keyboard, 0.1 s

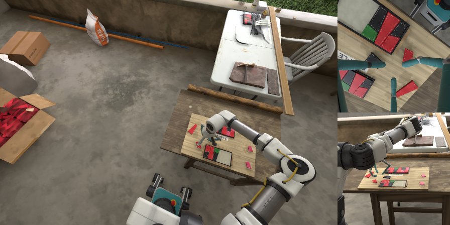R 245 995 299, 0 100 -1, -96 0 28, 47, tips 0 -30 167, 26 15 168, -26 15 168. Base. Camera 1024, 0 89 46, 100 1 0

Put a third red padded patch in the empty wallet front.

> a15 f4 w13 q1
